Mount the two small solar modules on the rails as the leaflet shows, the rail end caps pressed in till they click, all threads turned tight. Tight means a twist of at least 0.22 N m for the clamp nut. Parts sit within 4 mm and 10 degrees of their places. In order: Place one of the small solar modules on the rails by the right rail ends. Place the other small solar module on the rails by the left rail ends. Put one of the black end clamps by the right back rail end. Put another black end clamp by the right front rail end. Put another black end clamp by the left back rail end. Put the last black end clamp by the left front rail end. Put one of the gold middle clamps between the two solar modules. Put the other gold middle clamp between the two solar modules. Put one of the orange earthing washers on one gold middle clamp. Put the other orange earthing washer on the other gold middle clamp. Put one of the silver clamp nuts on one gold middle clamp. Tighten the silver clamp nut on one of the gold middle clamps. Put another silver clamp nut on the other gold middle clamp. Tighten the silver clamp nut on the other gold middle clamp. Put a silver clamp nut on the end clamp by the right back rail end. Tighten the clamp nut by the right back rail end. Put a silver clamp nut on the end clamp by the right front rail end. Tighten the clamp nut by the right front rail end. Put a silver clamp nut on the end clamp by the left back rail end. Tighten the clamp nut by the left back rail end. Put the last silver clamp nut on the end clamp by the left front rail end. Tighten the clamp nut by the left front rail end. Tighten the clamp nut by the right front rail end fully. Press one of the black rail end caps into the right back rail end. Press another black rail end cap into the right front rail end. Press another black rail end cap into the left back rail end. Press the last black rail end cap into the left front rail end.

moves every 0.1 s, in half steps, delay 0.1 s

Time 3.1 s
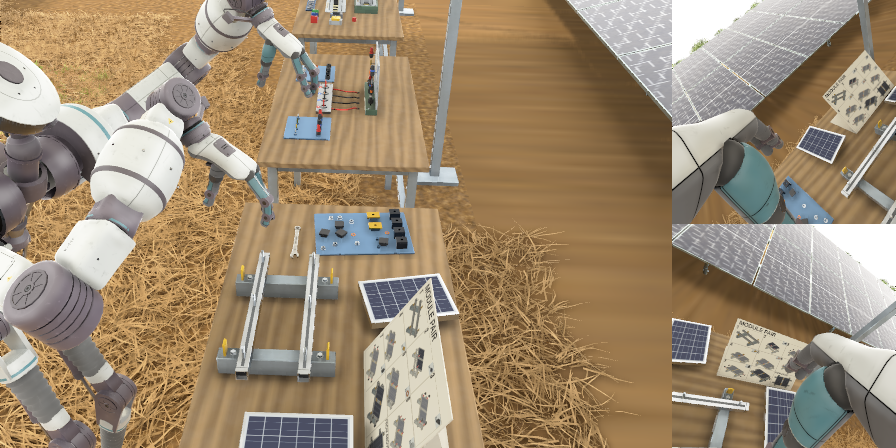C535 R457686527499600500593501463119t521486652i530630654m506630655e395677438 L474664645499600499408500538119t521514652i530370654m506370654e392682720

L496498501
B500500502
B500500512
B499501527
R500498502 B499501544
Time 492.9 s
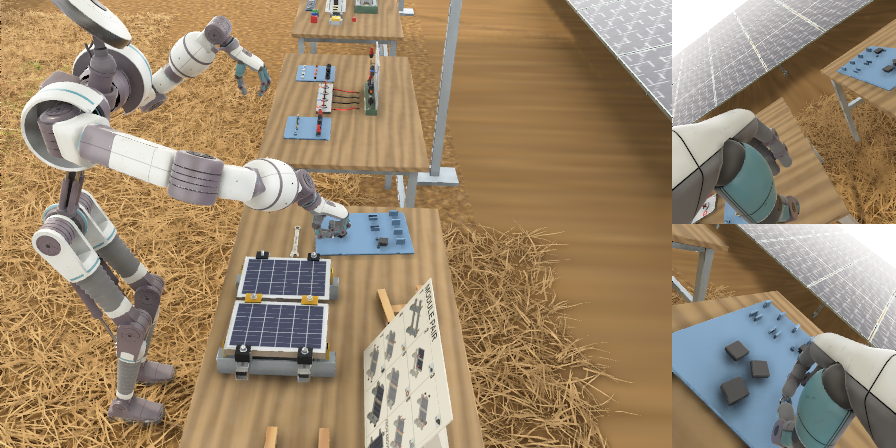C535 R506801660500600499594500534002t524542633i527573635m509555579e426692567 L429740815500600500400500503040t521472653i533411655m509412655e321758842

R477484480502452502500e486446487
R484488485502464502500e494448501
R486486487502468500500e496444509
R484488487500468500500e498450512
R484488485500468502500e493484495
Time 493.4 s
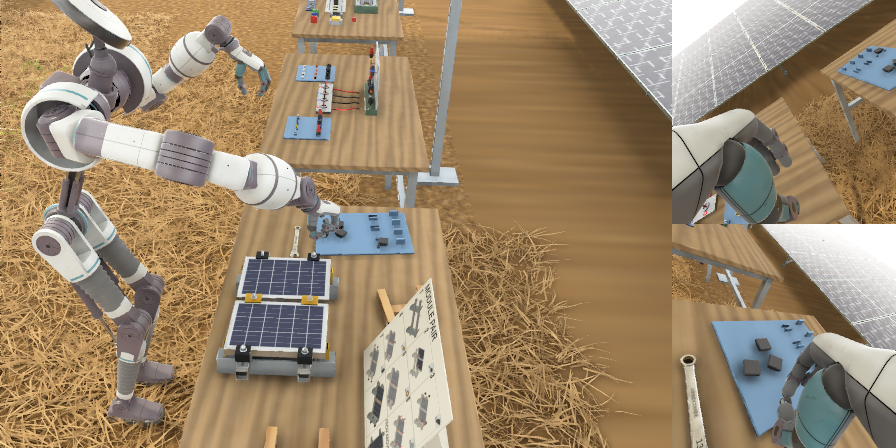C535 R500796654501600500572500569002t524542633i527573635m509555579e422675564 L430740815500600500400500503040t521472653i533411655m509412655e321758842

R482490485500468502500e478534462
R483486483500464502500e466572439
R481486480500460500500
R481486480502460500500
R479484482502458502500
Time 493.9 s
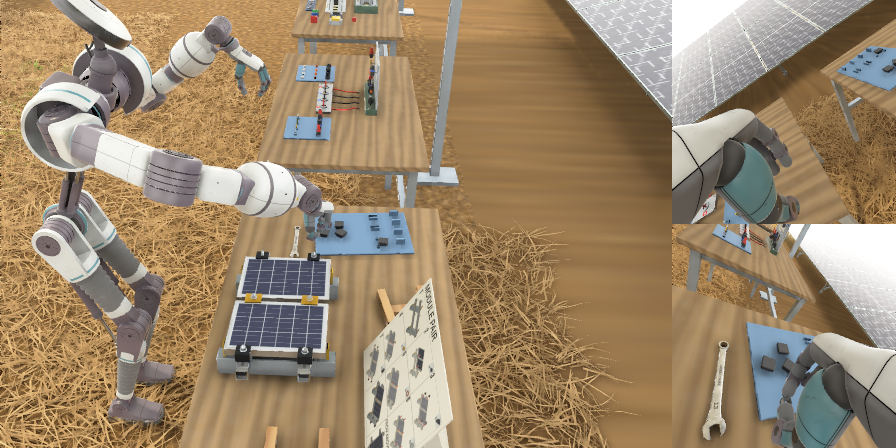C535 R495792650501600500546500589002t524542633i527573635m509555579e415688553 L429740815500600500400500503040t521472653i533411655m509412655e321758842

R473480479500448502500e480550476
R468478472500436500500e486540485
R464474465500426500500e493532493
R458472462500416502500e505524505
R455468459497408504500e514512515
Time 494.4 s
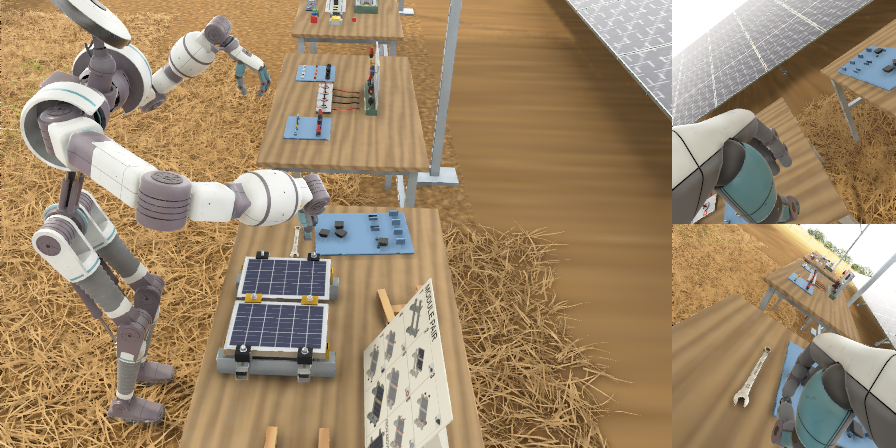C535 R487786642501600500489500599002t524542633i527573635m509555579e411698549 L429740815500600500400500503040t521472653i533411655m509412655e321758842

R455464459498406502500e522498522
R454466461498406502500e524490525
R455468459495406503500e526486527
R455466457495404503500e524480527
R453470457496404501500e518478522
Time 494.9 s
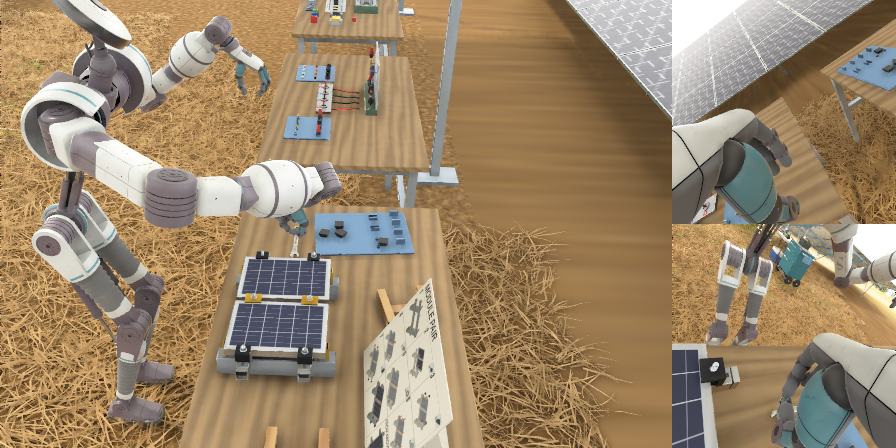C535 R475777632501600502418500557002t524542633i527573635m509555579e415696553 L429740815500600500400500503040t521472653i533411655m509412655e321758842

R453476457494406501500e513478517
R451484455494406501500e506478509
R449492454494406501500e502482502
R449502454494406501500e493484493
R457514458494414501500e493480493
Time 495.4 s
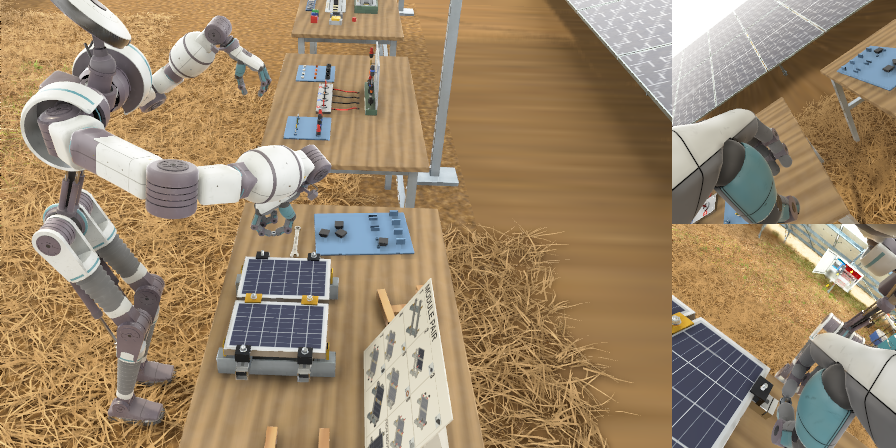C535 R461773621500600502403501477002t524542633i527573635m509555579e415691552 L429740815500600500400500503040t521472653i533411655m509412655e321758842

R467524468496426499500e496468499
R478530478496446499500e500476502
R488526488496468499500
R495520495496486499500
hold
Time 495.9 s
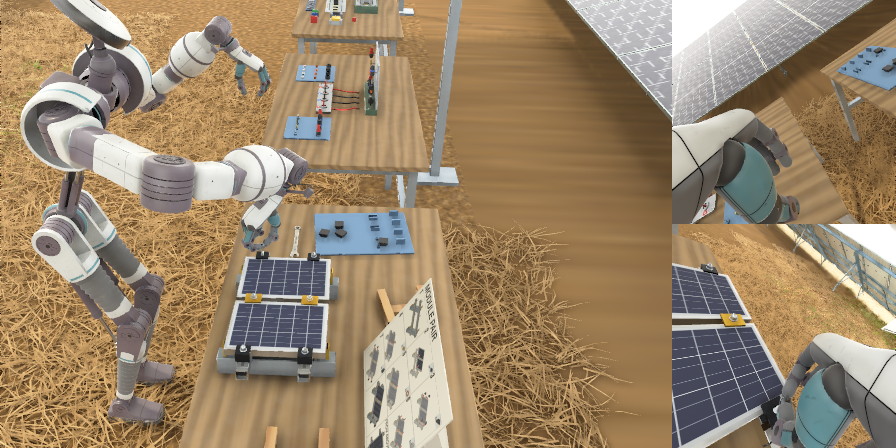C535 R456779616500600501421500439002t524542633i527573635m509555579e414687552 L429740815500600500400500503040t521472653i533411655m509412655e321758842

R502502500
hold
hold
R500502498
R500504498
R498508498
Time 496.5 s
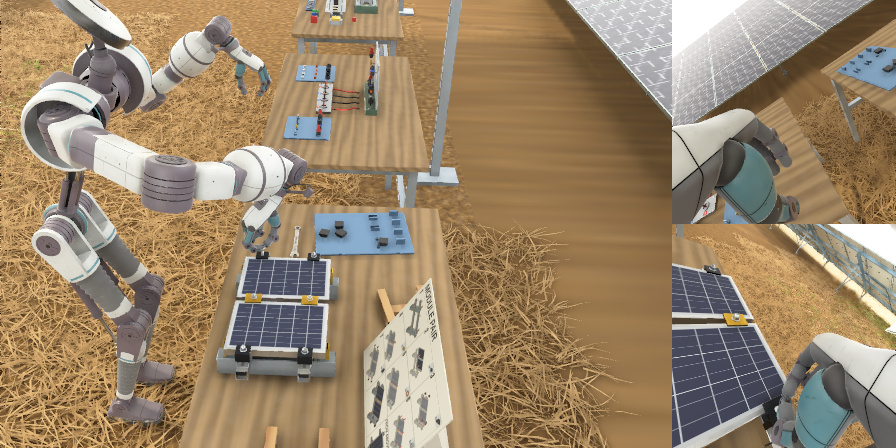C535 R456779615501600500421500439002t524542633i527573635m509555579e414688552 L429740815500600500400500503040t521472653i533411655m509412655e321758842

R498510500
R498512500
R500514500
R500516500
R500516500
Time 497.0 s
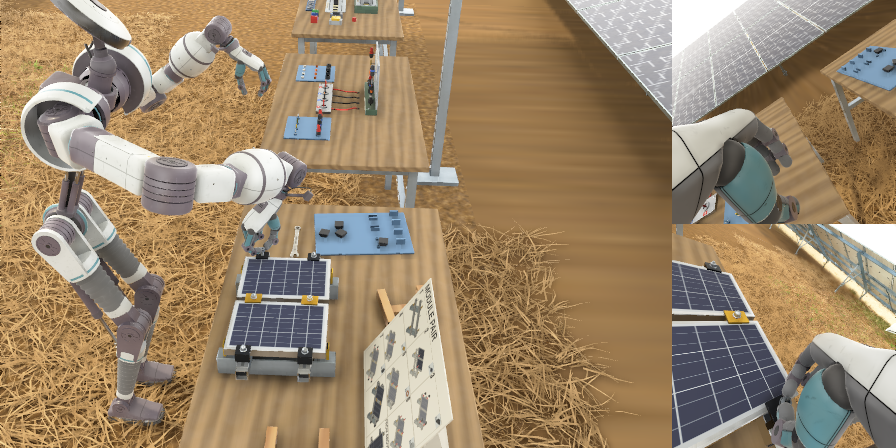C535 R456782615501600500421500439001t524543633i527573635m509555579e415689552 L429740815500600500400500503040t521472653i533411655m509412655e321758842

R500516500t500504499i500495497m500501500
R500516498
Ri501495498
R500502498t501502500i500497499m500500501
Rm500499503
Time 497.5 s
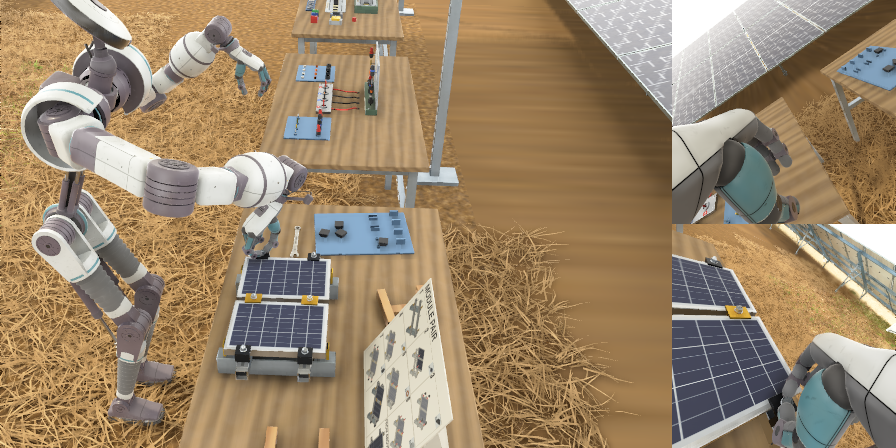C535 R456785615501600500421500439001t523543633i527572634m509556579e415691553 L429740815500600500400500503040t521472653i533411655m509412655e321758842

hold
R500502498502502500500t501503499m500499504
R500500498502516500500m500499504
R500498500500534500500e495500495
R500498502500564500500m500500503
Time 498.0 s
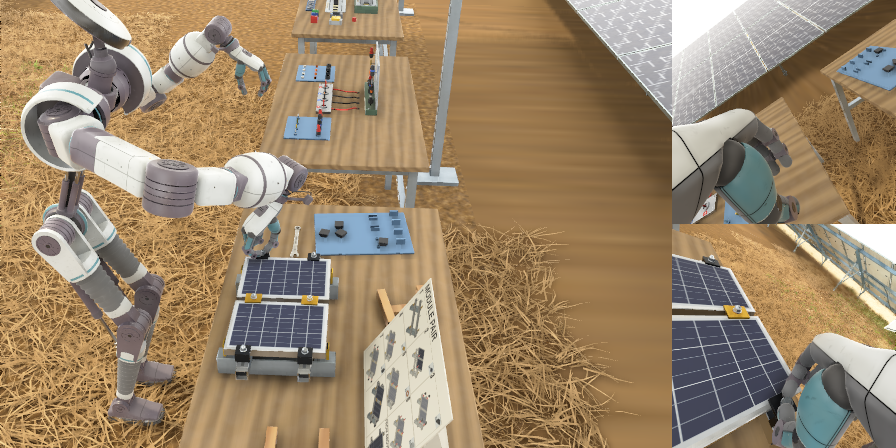C535 R456785615501600500417500445001t523542633i527572635m509554584e414691552 L429740815500600500400500503040t521472653i533411655m509412655e321758842

R501498504502592500500e478512476
R502500502504606501500
R504498503502608500500e455514455
R504498503502608500500
R504498503502608500500e433506443
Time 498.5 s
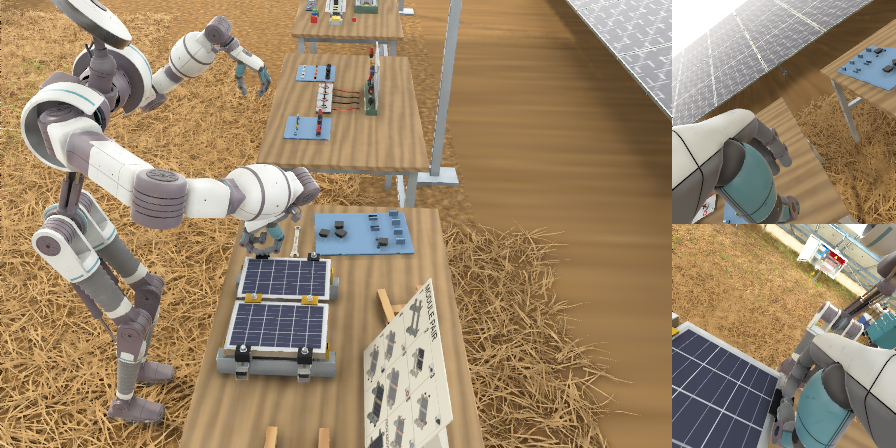C535 R456785616500600498403501526001t524542633i527572635m509554586e405695543 L429740815500600500400500503040t521472653i533411655m509412655e321758842

R502500500504606499500
R502498498502606498500e416502438
R501500496502608498500t501504499i501496498
R501500496502606498500e405496442
R499498496503600496500t501506499i501495498m500500498
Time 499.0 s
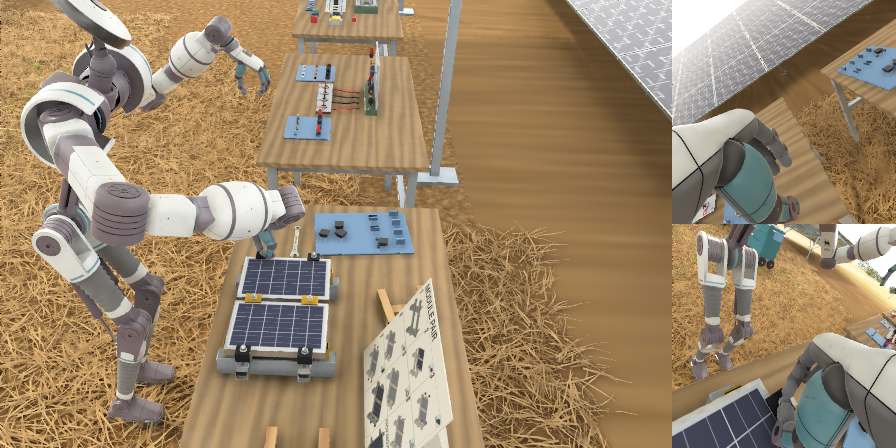C535 R457785616499600498458501591001t524542633i527572635m509554586e389696531 L429740815500600500400500503040t521472653i533411655m509412655e321758842

R498500498503592496500
R498500498503582496500e430492469
R498500500503570496500t502506498i501494497m500500499
R498500500500560498500
R498502500500556498500
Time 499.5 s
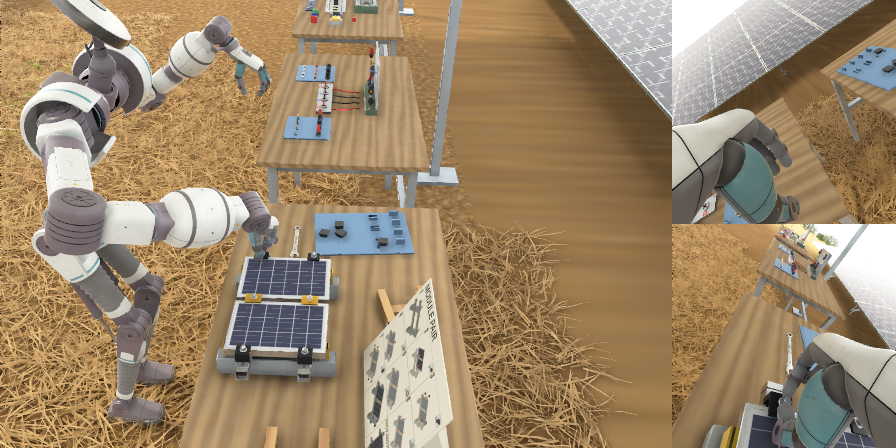C535 R457785615499600500541501591000t524543634i527572635m509555584e368693521 L429740815500600500400500503040t521472653i533411655m509412655e321758842

R498502500500556498500
R498500500498556498500e470520488
R498500500498556498500i501494496m500500499
R498502500498556498500
R498500500498560498500
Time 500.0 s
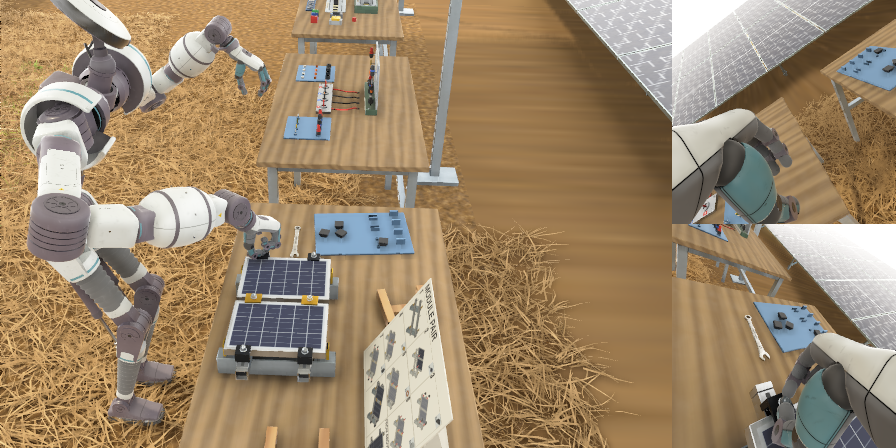C535 R457785615499600500577501563000t524543634i527572635m509555584e362696519 L429740815500600500400500503040t521472653i533411655m509412655e321758842

R498500500498564498500
R500500500498566498500t501504498i501495497
R500500502498572498500e540508513
R500500502498582500500t501503499i501496498m500500501
R500500502498592500500e587506536
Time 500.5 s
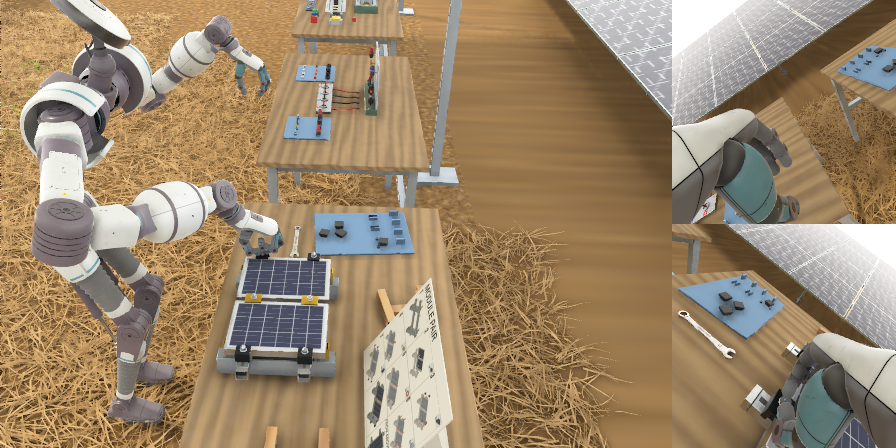C535 R456785615499600502600501502000t524543633i527572635m509554583e369700521 L429740815500600500400500503040t521472653i533411655m509412655e321758842

R500500502496600499500
R500500502496604499500t501505498i501495497m500500501
R499500504496606501500e619518570
R499500504496608501500t502506498i501494497m500500499
R501498504495608503500e601524573
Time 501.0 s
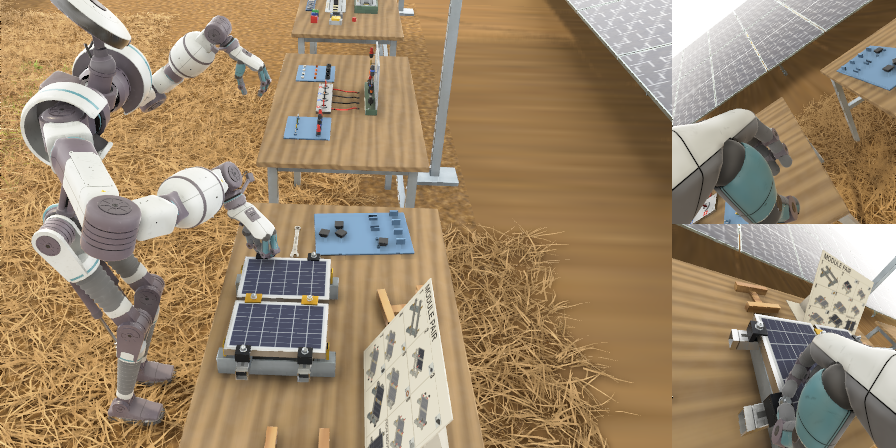C535 R456785615501600503562502422000t524542633i527572635m509554585e394704534 L429740815500600500400500503040t521472653i533411655m509412655e321757842

R501498504495594503500t502507498i501493497e582508564
R501498504495568503500e560484549
R502498502496540501500e539478533
R502500500498518502500t502507497m500501499
R502500500
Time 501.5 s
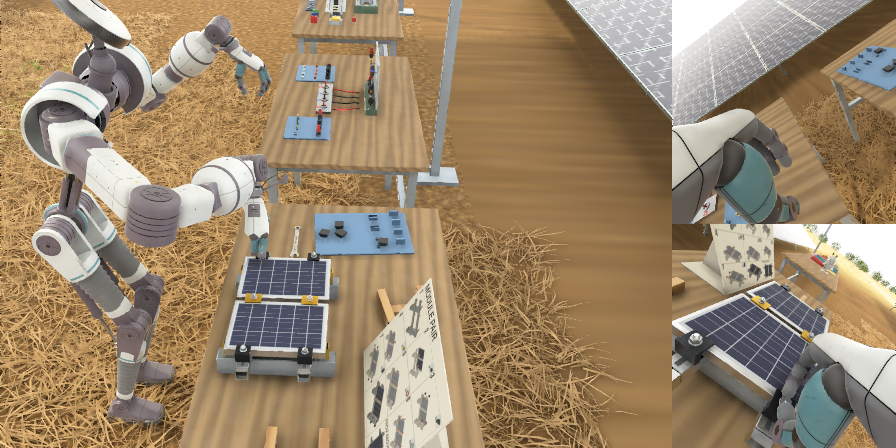C535 R455785615501600501504501400000t524543634i527572635m509555583e406703544 L429740815500600500400500503040t521472653i533411655m509412655e321758842

hold
Rt501505498i501494496
R502498500500494502500t501503499i501497498e504488503
R502494500500486502500t500501500i500499500e502470500
R502490500500464500500t500499500i500501500e490458490
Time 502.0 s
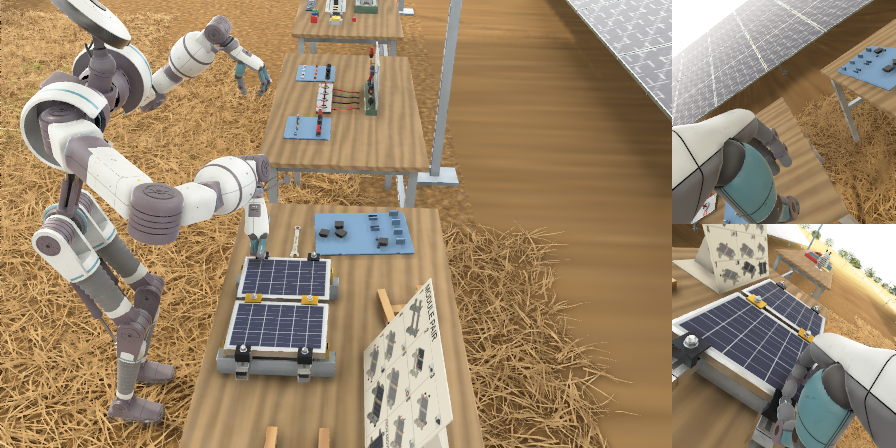C535 R455785615500600501505501400001t524543633i527572635m509555582e407701544 L429740815500600500400500503040t521472653i533411655m509412655e321758842

R504492499498428500500e465462469
R503496496498402500500t500498500i500500499e436470448
R499500496500392500500i500501500
R501498496500392500500t500498500i499504500m500500502
R501500496500390498500m500499505
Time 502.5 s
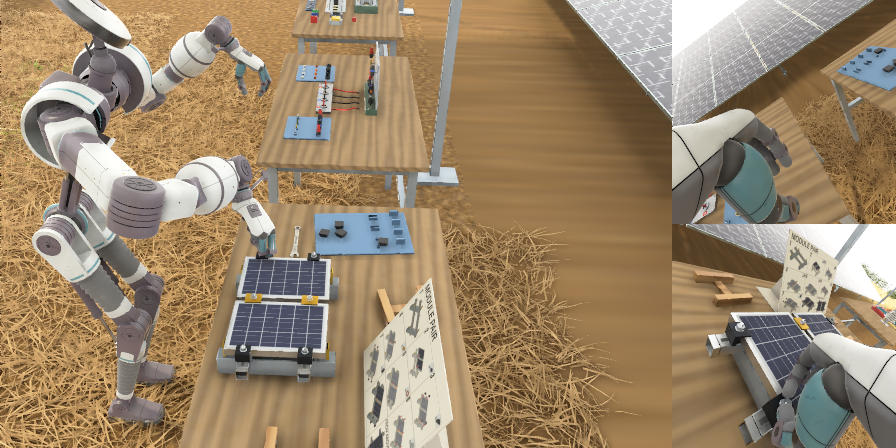C535 R456784615499600500563500422003t524541634i527574635m509555582e396694536 L430740815500600500400500503040t521472653i533411655m509412655e321758842

R502498498502392498500i500502500m500499506
R500500498502398498500m500499506e390498448
R502500500502406498500m500500505
R502498500502416498500
R502498498502428498500m500500502
